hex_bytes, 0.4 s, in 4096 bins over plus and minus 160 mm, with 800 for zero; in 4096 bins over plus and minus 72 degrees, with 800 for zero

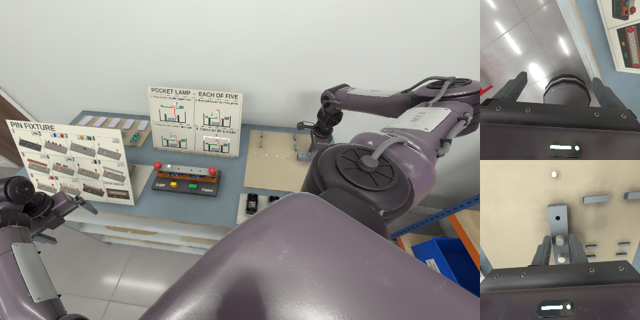R 321 627 530, 0 100 0, 12 0 99, 30. L -516 574 192, 0 100 0, 65 0 76, 110. Base. Head -49 52. Camera 680, 0 79 62, 100 0 0

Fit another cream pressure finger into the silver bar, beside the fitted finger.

7FD7F88078067FF80EFFF800800800800800800000800800800800800
